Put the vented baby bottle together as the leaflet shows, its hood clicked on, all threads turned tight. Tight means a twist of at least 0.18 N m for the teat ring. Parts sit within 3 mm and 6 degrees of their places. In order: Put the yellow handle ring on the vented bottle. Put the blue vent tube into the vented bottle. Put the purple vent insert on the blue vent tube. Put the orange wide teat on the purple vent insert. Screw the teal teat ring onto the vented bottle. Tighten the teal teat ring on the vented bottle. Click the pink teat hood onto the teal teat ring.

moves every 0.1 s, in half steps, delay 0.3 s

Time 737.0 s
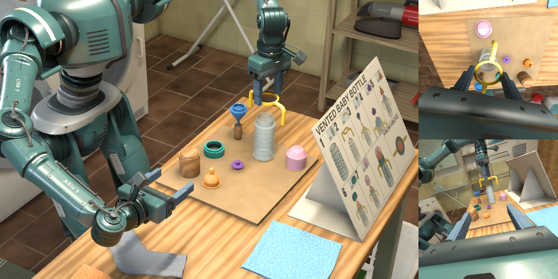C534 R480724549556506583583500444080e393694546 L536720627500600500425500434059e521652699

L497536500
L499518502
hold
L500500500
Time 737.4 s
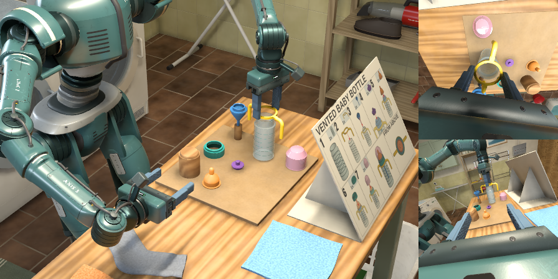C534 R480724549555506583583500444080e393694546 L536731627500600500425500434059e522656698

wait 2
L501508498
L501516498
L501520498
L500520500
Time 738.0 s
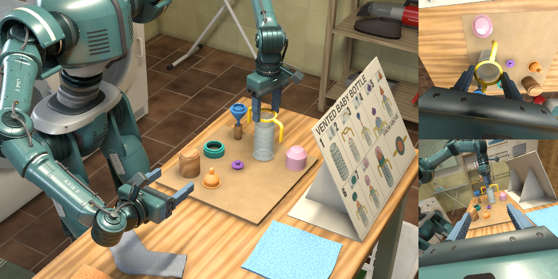C534 R480724549555506583583500444080e393694546 L536732627500600500425500434059e522657698

L500520500
L500518500
L500512500
hold
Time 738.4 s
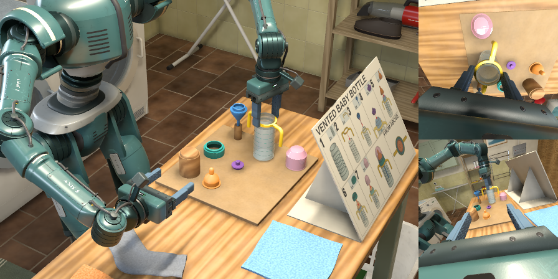C534 R480724549555506583583500444080e393694546 L536736627500600500425500434059e523659697

hold
L500508500502500501515
hold
hold
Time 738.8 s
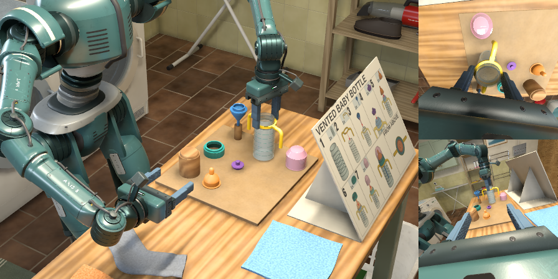C534 R480724549556506583583500444080e393694546 L536737627500600500425500434059e523660697

hold
hold
hold
L502476501498506499500
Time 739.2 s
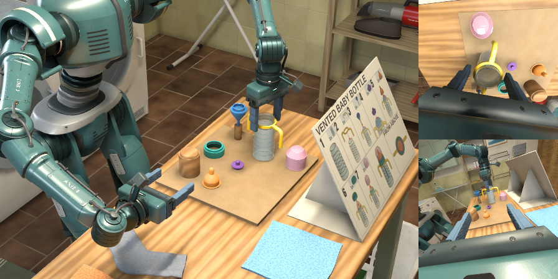C534 R480724549555506583583500444080e393694546 L536739627500600500425500434074e523661697

L499452504498514499500
L483440523500524500500e496464532
L465448544502532501500e498462550
L455468561500536500500e500470567
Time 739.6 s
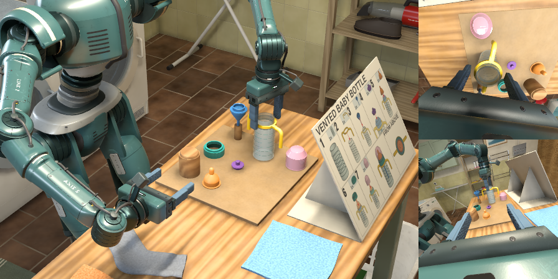C534 R480724549555506583583500444080e393694546 L536735627500600500423500436074e523660697

L446490570500538500500e502482571
L445516571500538500500e503496567
L451530563499536502500e504506555
L465538544500530503500
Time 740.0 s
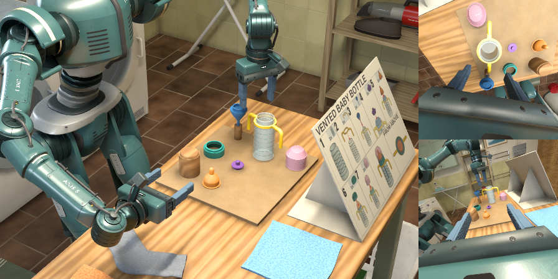C534 R480724549555505583583500444080e393694546 L528727637500600500410500456074e522653707

L479536525502522501500
L492524511
hold
L500500500500500500500
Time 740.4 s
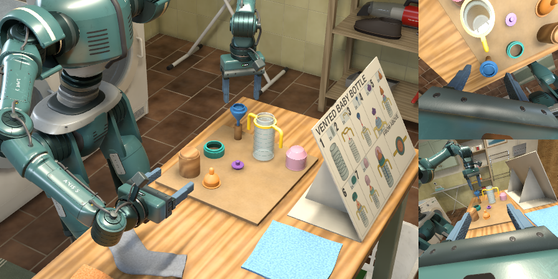C534 R480724549555506583583500444080e393694546 L520733648500600499402500478074e523653719

hold
L500504500500500500474
L499518502
L497532500
L497526500
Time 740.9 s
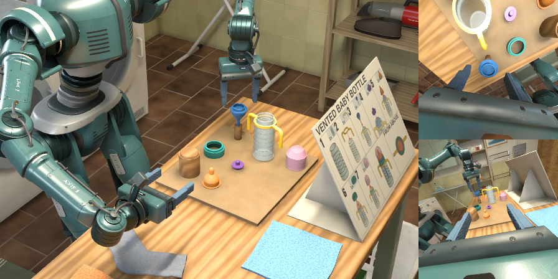C534 R480724549555506583583500444080e393694546 L519735649500600500402500481074e524655719

hold
hold
hold
hold
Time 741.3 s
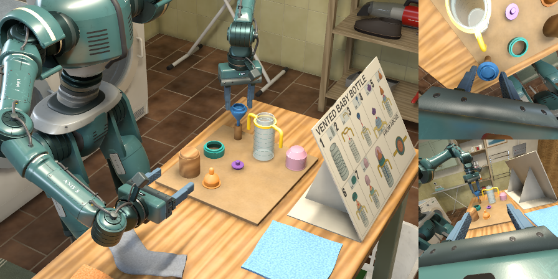C534 R480724549555506583583500444080e393694546 L519739649500600500402500481048e524657718

hold
L500500500500500500460
L500500500500500500460
L500500500500500500460
L500500500500500500464
hold
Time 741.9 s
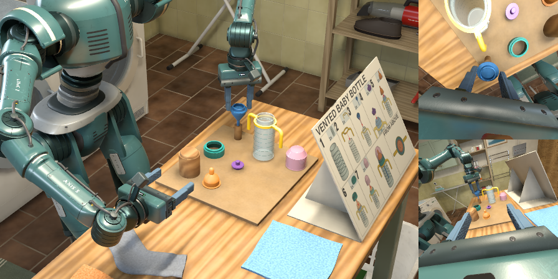C534 R480724549555506583583500444080e393694546 L519739649500600500402500481046e524657718

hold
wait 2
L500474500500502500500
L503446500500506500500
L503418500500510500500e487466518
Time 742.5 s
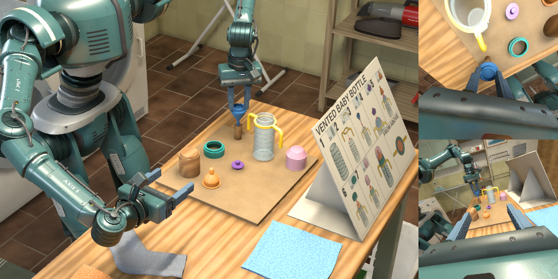C534 R480724549555506583583500444080e393694546 L519739649500600500402500481032e524657718

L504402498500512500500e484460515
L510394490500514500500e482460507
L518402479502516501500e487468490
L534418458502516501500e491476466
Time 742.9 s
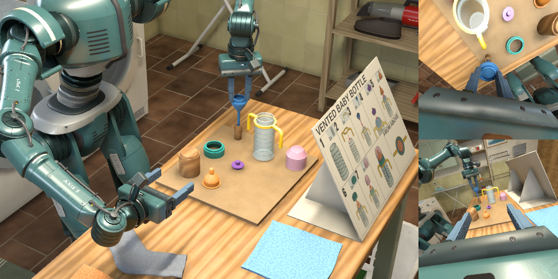C534 R480724549555506583583500444080e393694546 L519730649500600500401500484033e523653721

L547438440500514500500
L556464427500514500500
L559484424498514499500
L550504435500512497500
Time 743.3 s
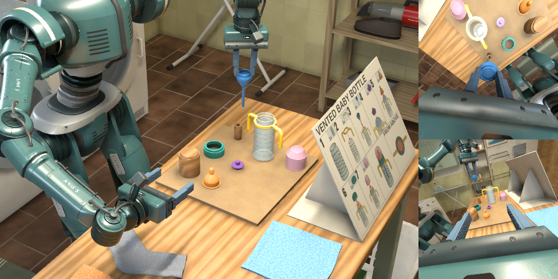C534 R480723549556506583583500444080e393694546 L523709644499600500400499495032e520646719

L535514456500508497500e497512450
L518512476
L508506493498502499500
hold
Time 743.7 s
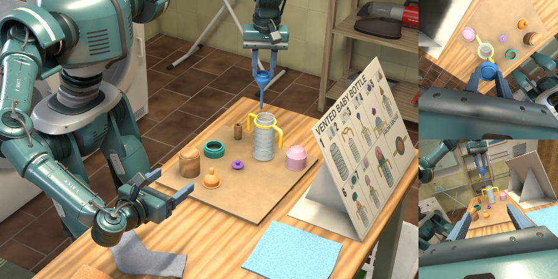C534 R480724549556506583583500444080e393694546 L534704630499600500400499505032e520648704

hold
L497524500
L496548502
L496570502
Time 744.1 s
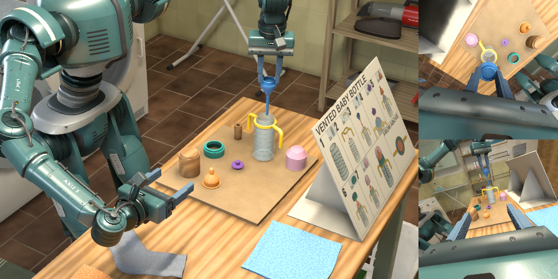C534 R480724549555506583583500444080e393694546 L536706627500600500400500507032e520649700

L497578500e510528497
L497576500e508526496
L497566500e508526496
L499548502e507522498
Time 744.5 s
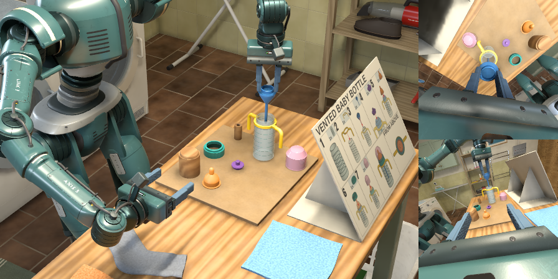C534 R480724549555506583583500444080e393694546 L535715627500600500400500507032e521653701

L500530500e504514498
L500520500e502508497
L500518500
L500514500
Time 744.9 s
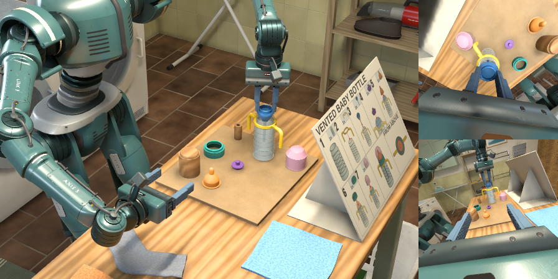C534 R480724549556506583583500444080e393694546 L535728627500600500400500507032e523658700

L500504500
hold
hold
L500502500500500500511
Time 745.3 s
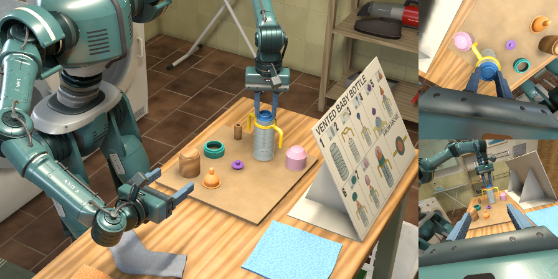C534 R480724549555506583583500444080e393694546 L535732627500600500400500507032e523660699

L500500500
hold
hold
hold
hold
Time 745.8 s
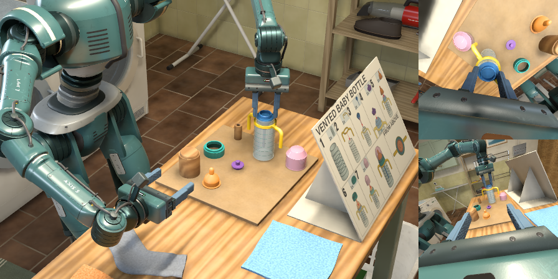C534 R480724549555506583583500444080e393694546 L535732627500600500400500507043e523660699

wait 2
L498476499500502500500
L490454493500506500500
L467454473500510500500
L443478456502514501500e483484463
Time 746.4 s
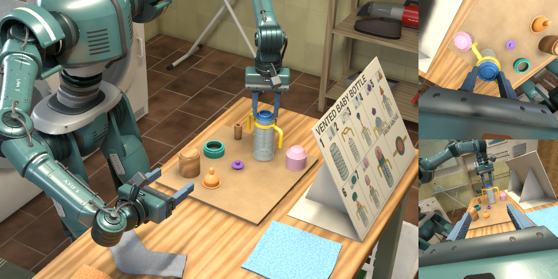C534 R480724549555506583583500444080e393694546 L535731627500600500400500507043e523660699

L434516449502518501500e484500451
L440554453500518500500e490520450
L453582466499518502500e496540458
L468592476499516502500e498544466
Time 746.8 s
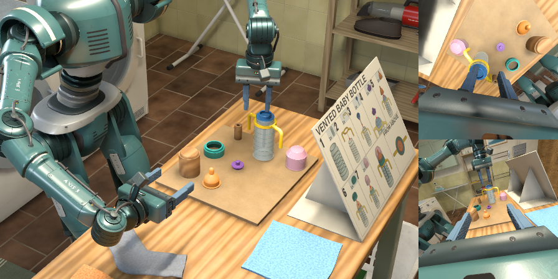C534 R480724549555506583583500444080e393694546 L527724621500600500401500515043e521656696

L481596486500516500500
L490592493498514499500
L494578498
L499556502
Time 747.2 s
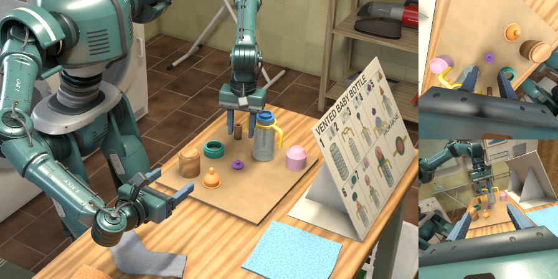C534 R480724549555506583583500444080e393694546 L519741614499600500404499527043e520663686

L500528500500500500500
hold
L500500500
hold
